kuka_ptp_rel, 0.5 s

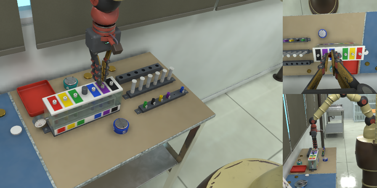R joints -18 24 28 84 0 45 9, 615 193 198, 0 -1 -100, -16 99 -1, 10. Torso joints 262. Camera 0 447 782, 59 -41 -69, -43 -89 16

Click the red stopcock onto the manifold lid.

PTP_REL {A1 -9.41, A2 4.96, A3 -3.15, A4 -7.03, A5 0.03, A6 5.18, A7 9.41}
GRIP(6.2)
